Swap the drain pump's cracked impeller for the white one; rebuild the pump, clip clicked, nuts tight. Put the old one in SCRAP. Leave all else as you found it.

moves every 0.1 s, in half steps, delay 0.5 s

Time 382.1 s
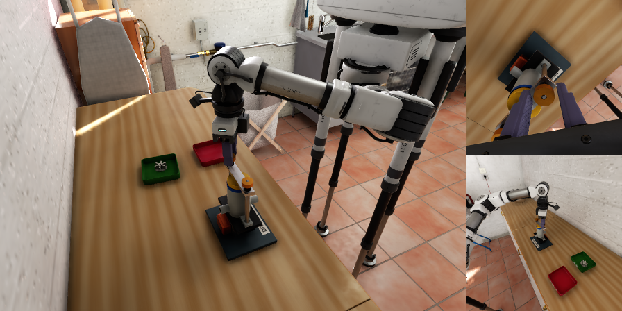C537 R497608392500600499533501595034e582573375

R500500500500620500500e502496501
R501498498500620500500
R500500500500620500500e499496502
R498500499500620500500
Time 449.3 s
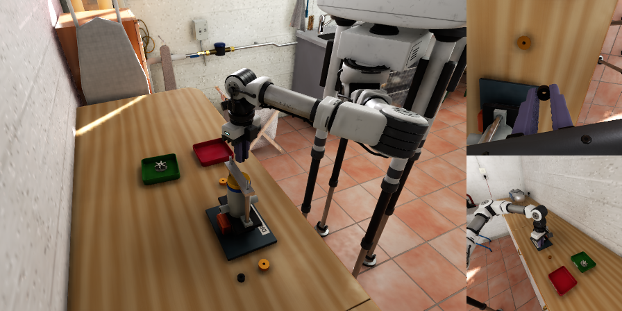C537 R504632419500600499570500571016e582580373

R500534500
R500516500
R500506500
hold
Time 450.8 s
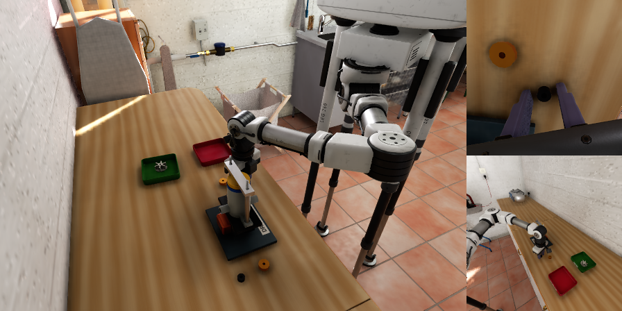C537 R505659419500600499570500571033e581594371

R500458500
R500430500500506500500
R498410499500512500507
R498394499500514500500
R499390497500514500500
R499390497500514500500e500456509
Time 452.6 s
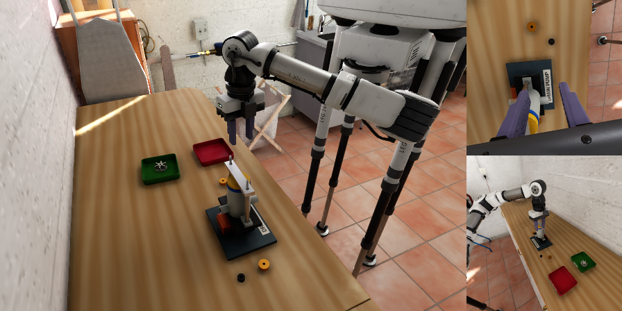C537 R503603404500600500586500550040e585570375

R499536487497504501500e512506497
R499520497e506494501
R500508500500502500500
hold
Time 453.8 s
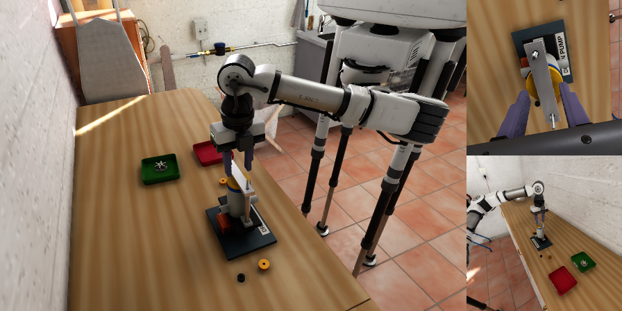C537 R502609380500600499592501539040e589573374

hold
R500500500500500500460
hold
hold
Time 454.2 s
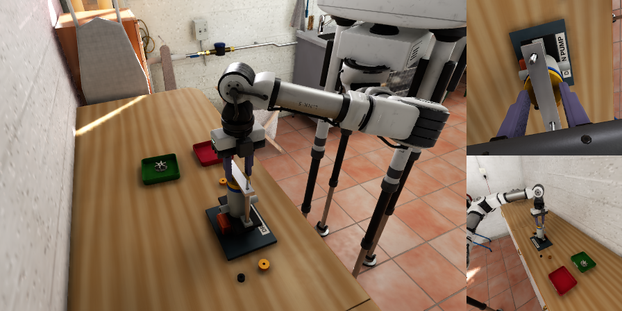C537 R502613380500600499592500539040e589574374

hold
hold
hold
hold
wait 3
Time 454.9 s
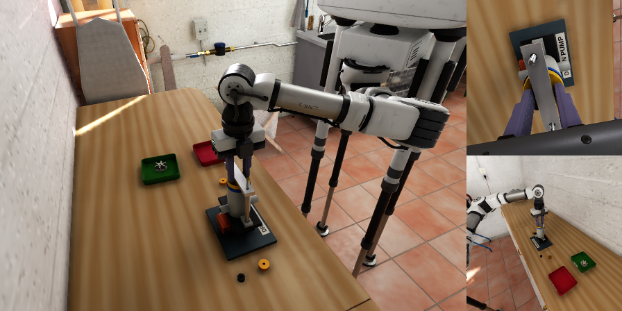C537 R502613380500600499592501539024e590575373

R500480500
R500460500
R500440500
R501436498
R509444493
R525464487
R553496473
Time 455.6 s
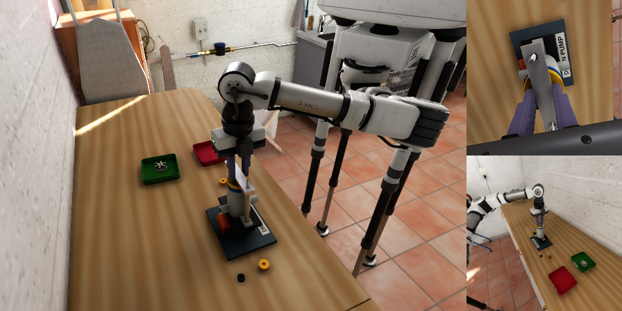C537 R502611380500600499592500539023e589574374

R578526460
R595546452e602518496
R598554451e607510505
R594560454e601516509
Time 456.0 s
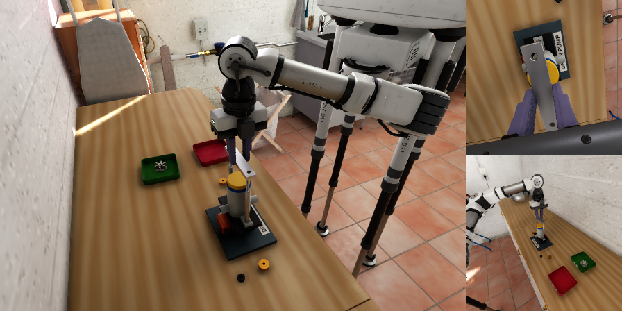C537 R503600379500600499592500539023e589569376

R588566457
R575582463
R558596471
R536610483
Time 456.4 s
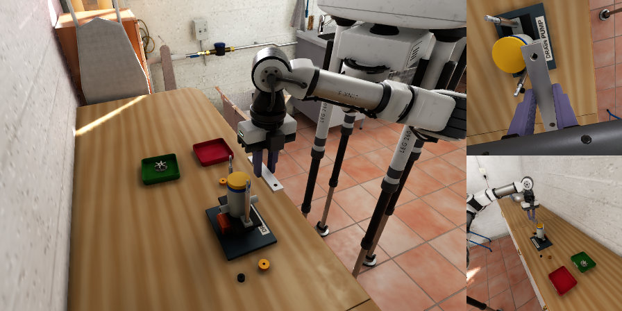C537 R519605371500600499592501539023e603571374

R518616493
R507618499
R502612501
R500592500
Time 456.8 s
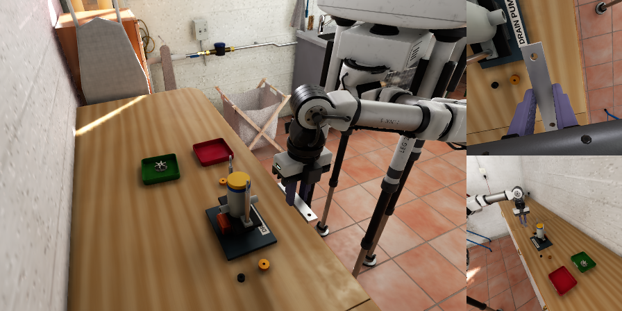C537 R535620363500600499592501539023e622577376

R500572500
R500550500
R499534502
hold
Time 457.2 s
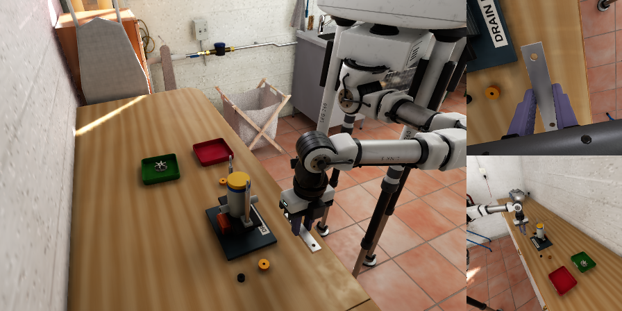C537 R539644361500600499592500539023e628589376

R500504500
hold
hold
R500504500500500500517
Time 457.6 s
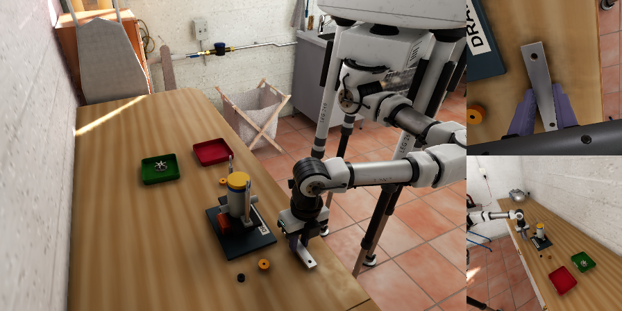C537 R539658361500600499592500539023e628596375

hold
hold
hold
hold
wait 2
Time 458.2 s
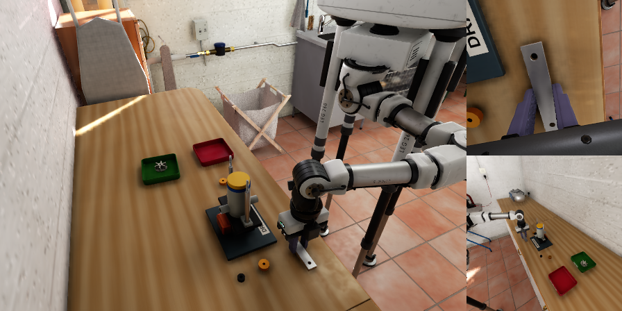C537 R539658361500600499592500539024e628597375

hold
R500480500
R500456500
R500424500
R501402498500500500538
R501388498
R500386500
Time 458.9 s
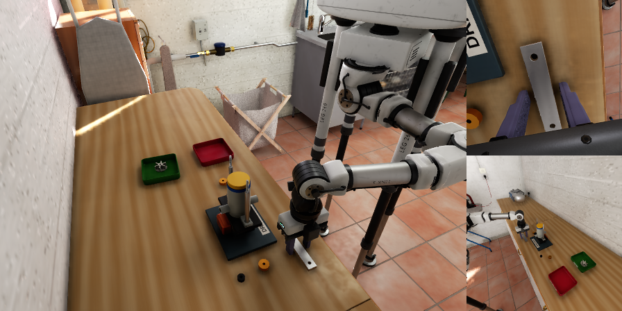C537 R539659361500600499592500539040e628597375

R498386499
R496386500
R487388505
R473394512
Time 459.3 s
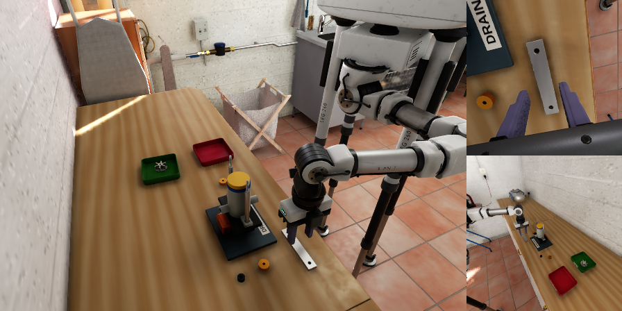C537 R539645361500600499592501539040e628590375

R450410524
R428432536
R408458545
R401478549
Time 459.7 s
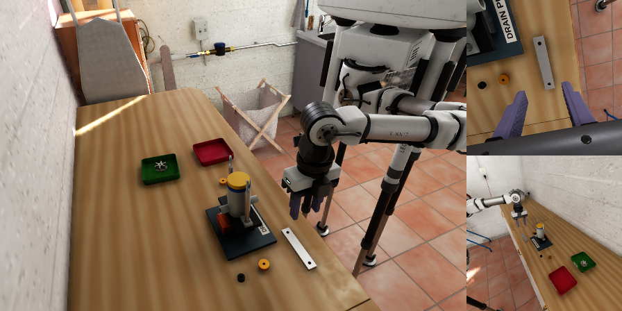C537 R539622361500600499592501539054e627579377

R397494551
R402508549
R421530542
R443548530
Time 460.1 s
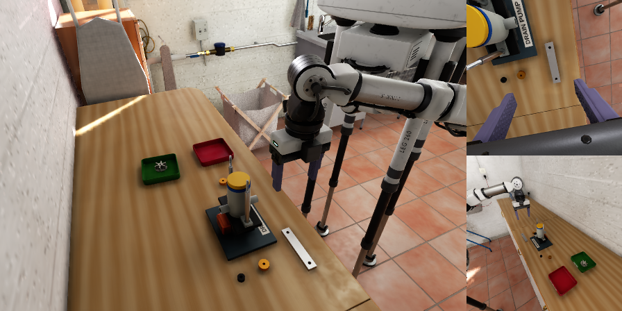C537 R530603366500600499592501539078e616569377

R469550515
R487538505
R497522501
hold
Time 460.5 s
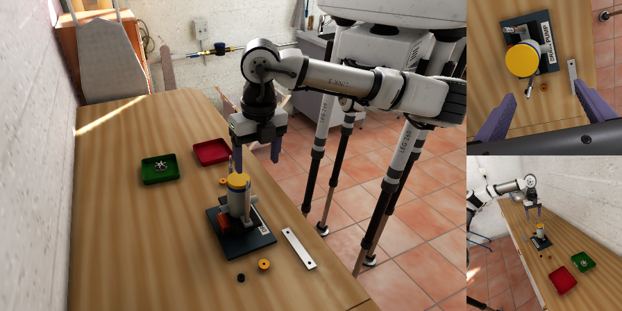C537 R510601376500600499592500539078e597565377

hold
hold
hold
R500512500
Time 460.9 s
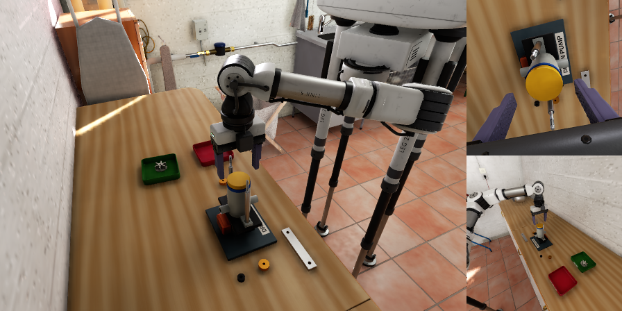C537 R502610380500600499592500539078e590568376

R500524500
R500536500
R502540501
R502542501
R500540500
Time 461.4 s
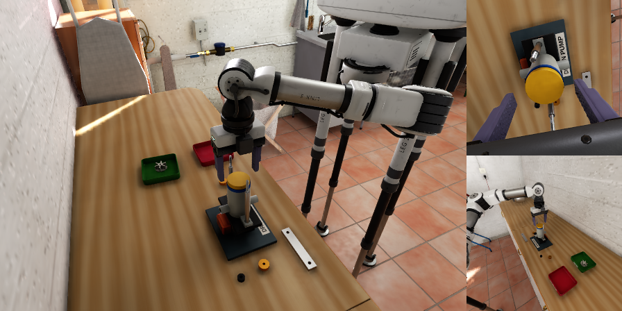C537 R502611380500600499592501539078e590569375

R500534500
R499526502
R500514500
R500506500
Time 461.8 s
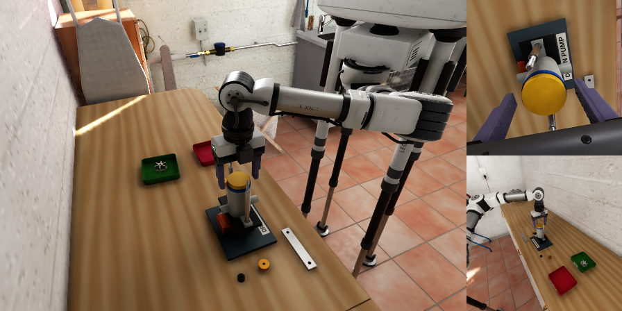C537 R502618380500600499592500539078e591572374

hold
R500500500500500500460
R500500500500500500460
R500500500500500500460
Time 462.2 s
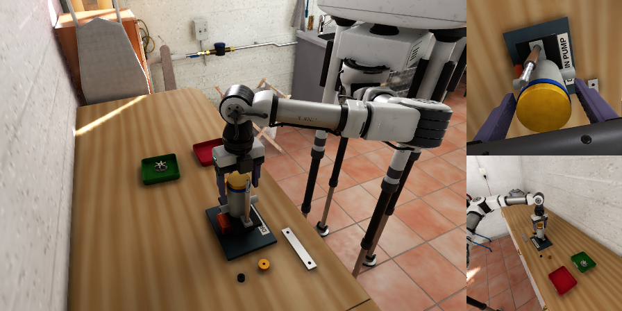C537 R502625380500600499592501539078e591575373

hold
R500500500500500500460
R500500500500500500490
R500500500500500500490
R500500500500500500490
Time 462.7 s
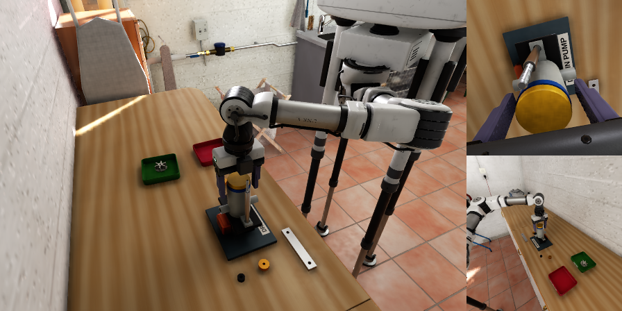C537 R502625380500600499592501539073e591575373

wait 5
R500478500
R500454500
R500430500
R500418500
R499412497
R498412499
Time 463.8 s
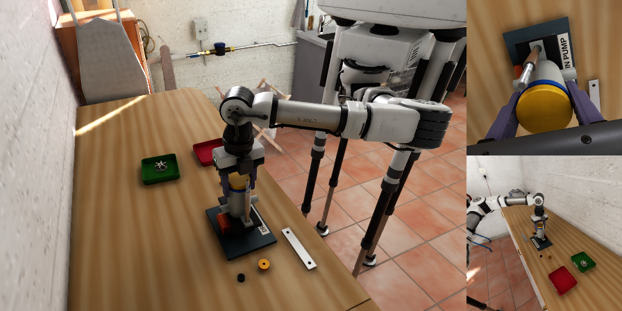C537 R502625380500600499592501539058e591575373

R500412500
R500412500
R500414500
R496420500
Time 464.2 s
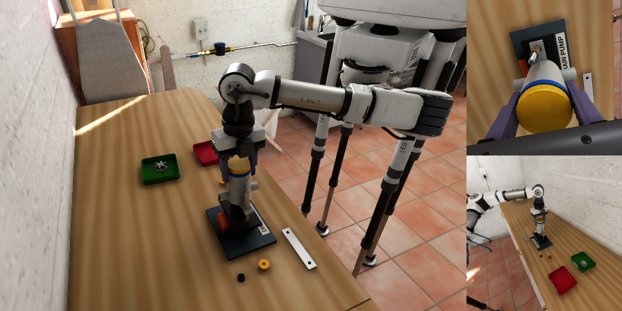C537 R502611380500600499592501539058e591570375

R483442499
R465470500
R436506503
R411532503
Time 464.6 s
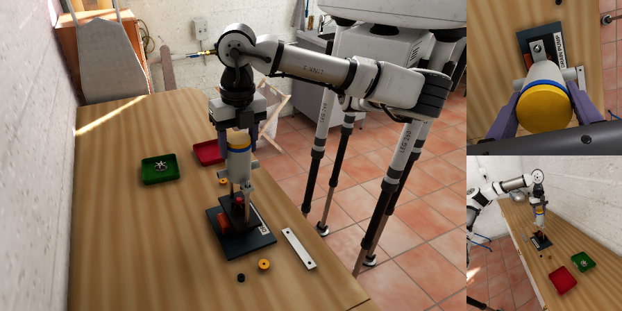C537 R502593380500600499592501539058e589562378

R396550503
R394556504
R398562504
R405570503
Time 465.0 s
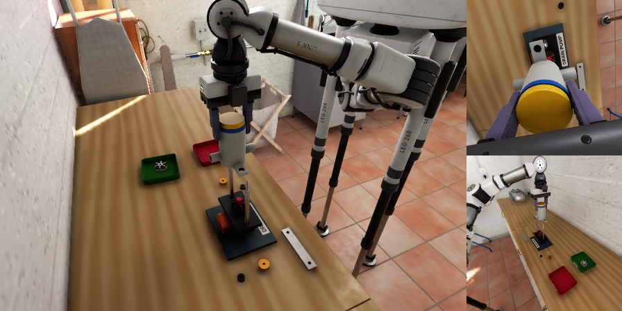C537 R497583380500600500592500539058e583557382

R421586501
R440600502
R463612499
R482616501
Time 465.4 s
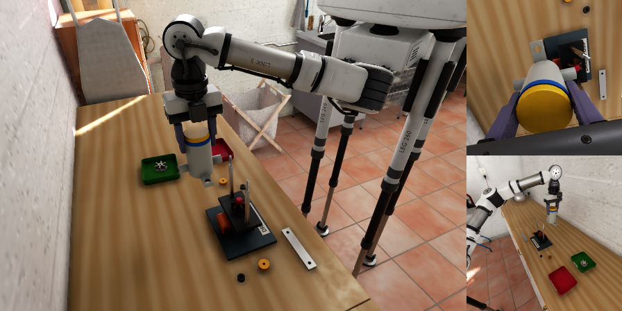C537 R477593381500600500592500539058e565561385

R496616500
R500610500
R500590500
R502570501
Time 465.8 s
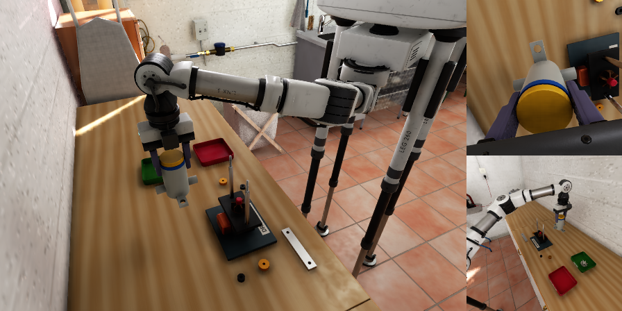C537 R462611381500600500592500539058e551570389

R502546501
R502532501
R500514500
hold
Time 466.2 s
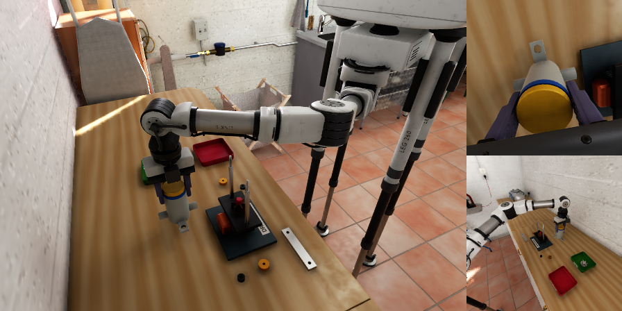C537 R461634381500600500592500539058e551581385

R500504500
hold
hold
R500506500500500500520
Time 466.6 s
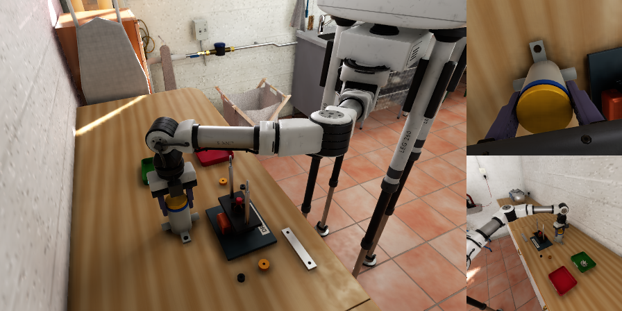C537 R461642381500600500592500539058e551586384

hold
hold
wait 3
R500498500
hold
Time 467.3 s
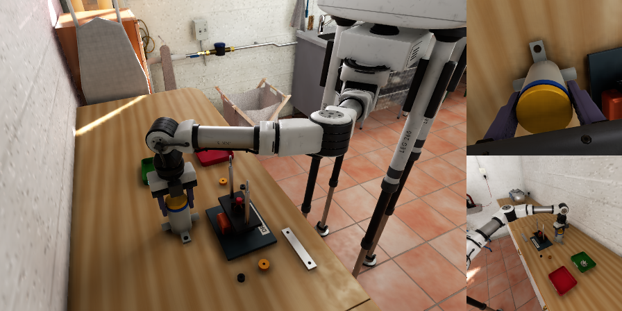C537 R461643381500600500592500539068e551586384

hold
R500480500
R500460500
R500438500
R504428500500504500460
R524428500500516500460
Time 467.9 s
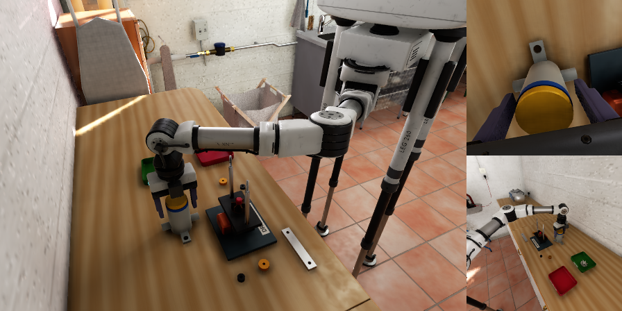C537 R461643381500600500592500539078e551587384

R551438498500530500460
R578456497501536498500
R591470496501538498464
R599484497501538498500
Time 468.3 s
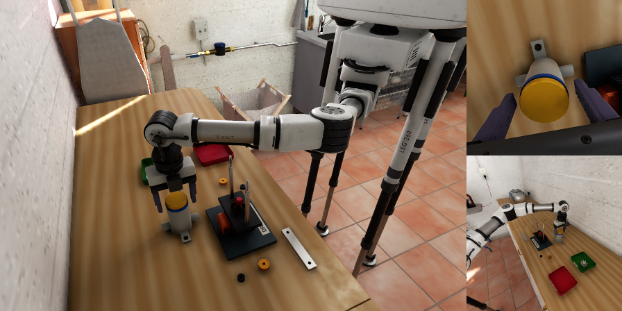C537 R461636381500600500592501539078e551583384

R601490498500540500500
R599496497500538500500
R595502497501536498500
R577514498501530498500
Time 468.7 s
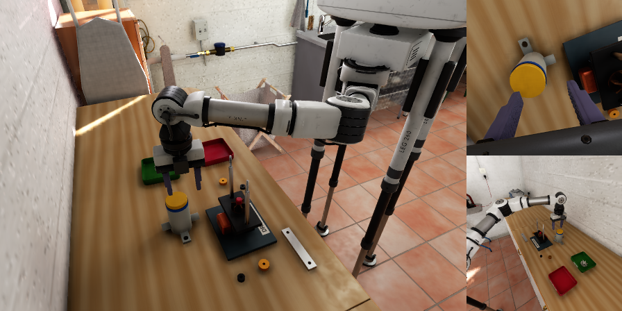C537 R470624381499600499597501523053e560577381

R553526499503524499500
R526534500
R511534500501504498500
R502522501
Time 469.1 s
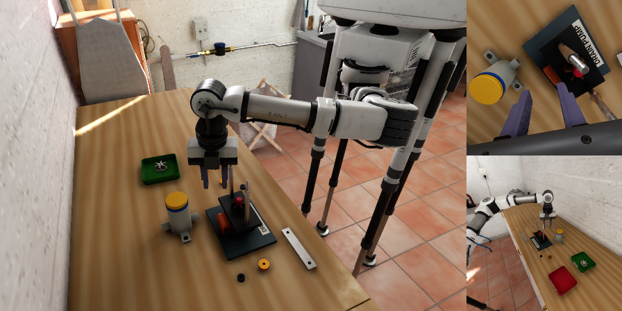C537 R490621380499600499600501496031e579575375

hold
hold
hold
R501512498
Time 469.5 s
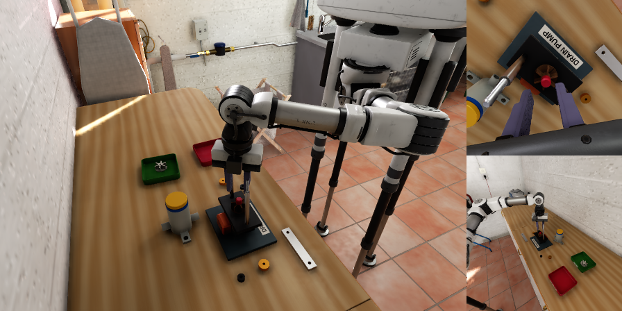C537 R501625380499600500598501479031e591578372

R499526497
R501532498
R500526500
R500514500
R500506500
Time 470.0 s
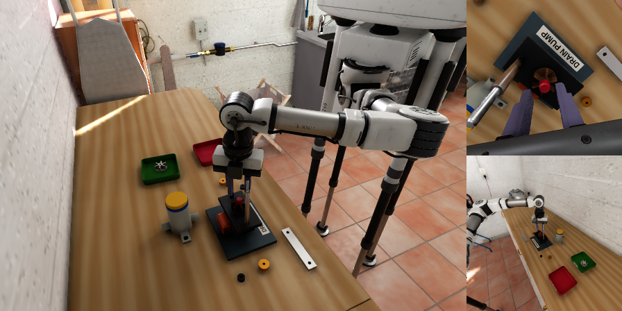C537 R502628380500600499598500479031e591579372

hold
R500500500500500500469
hold
hold
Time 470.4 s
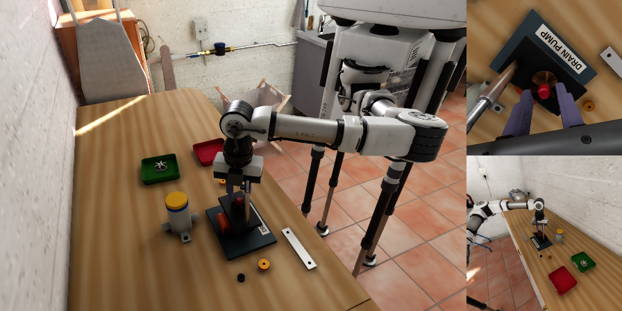C537 R502633380500600499598500479031e591582372

hold
hold
hold
hold
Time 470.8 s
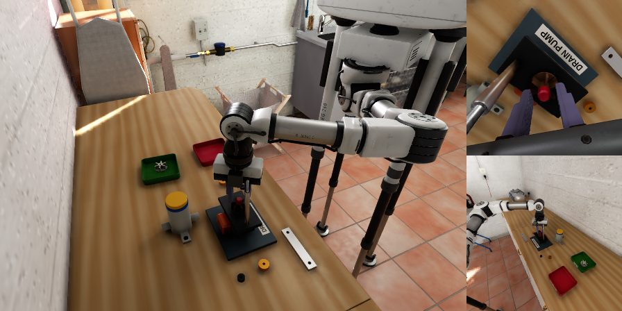C537 R502634380500600499598500479031e591582372

hold
R500496500
R500490500
R500484500
R500480500
R500490500
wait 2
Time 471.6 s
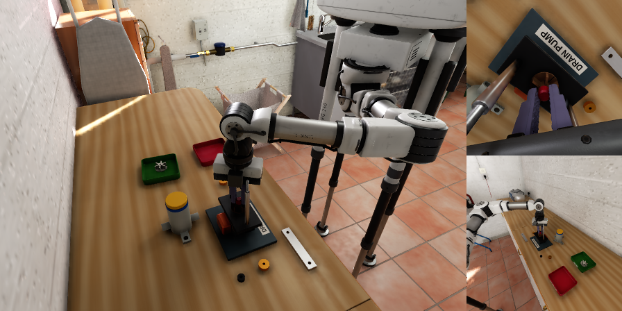C537 R502634380500600499598500479015e591582372

hold
R500482500
R500466500
R500452500
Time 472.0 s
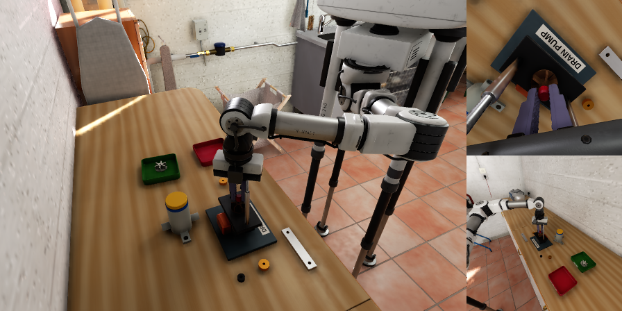C537 R502631380500600499598500479015e591581372

R507454505
R536466527
R569482552
R589498567
R587514566
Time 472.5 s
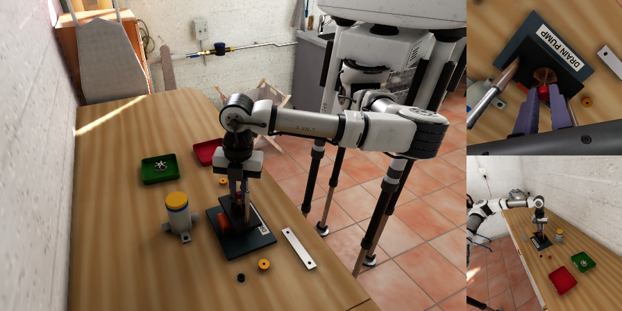C537 R502628380500600499598500479015e591579372

R576542557503500499500
R561568546
R539592530
R521602516
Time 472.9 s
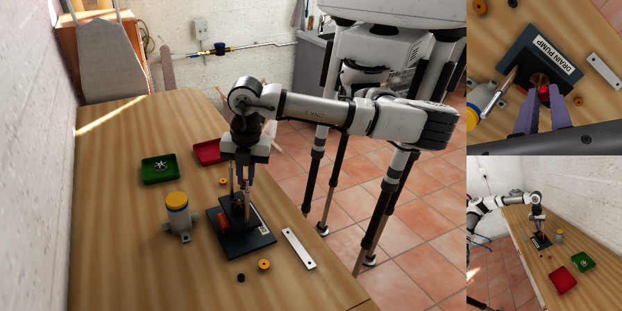C537 R508621385500600499598500479015e597575373

R508604506
R503596503
R499578502
R500558500
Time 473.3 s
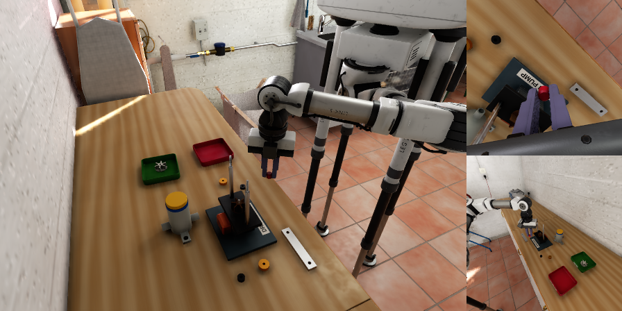C537 R524628396500600499598500479015e610578373

R500540500
R500528500
R500516500
R500506500
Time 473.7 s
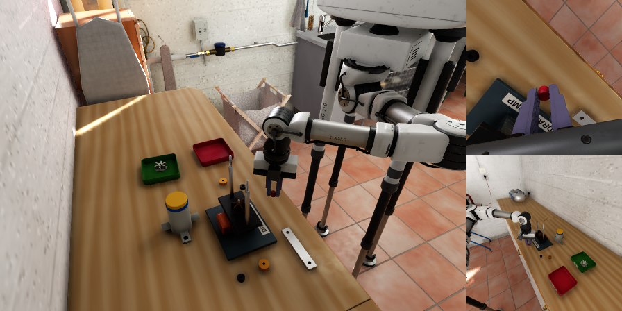C537 R526648398500600500598500479015e612588372

hold
hold
R500504500500500500516
hold
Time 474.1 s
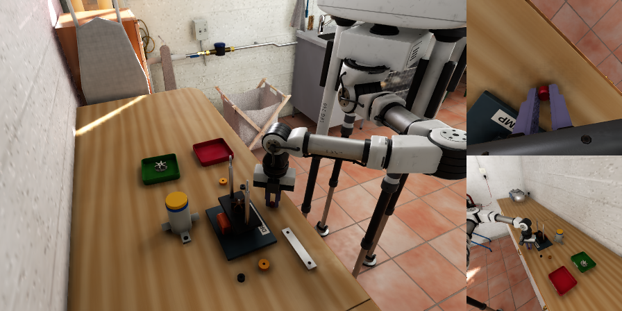C537 R526658398500600499598500479015e612592371

hold
hold
hold
hold
hold
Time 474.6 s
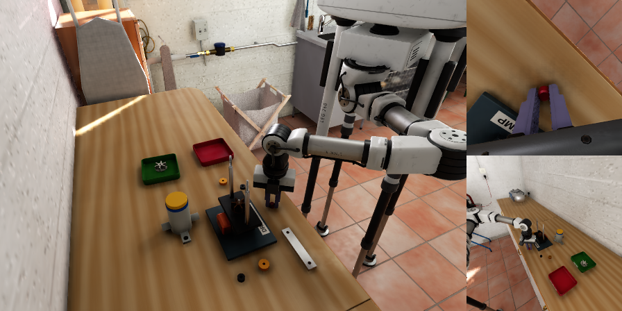C537 R526658398500600499598500479015e612593371

hold
R500480500
R500456500
R500424500
R499404497500500500525
R495390496
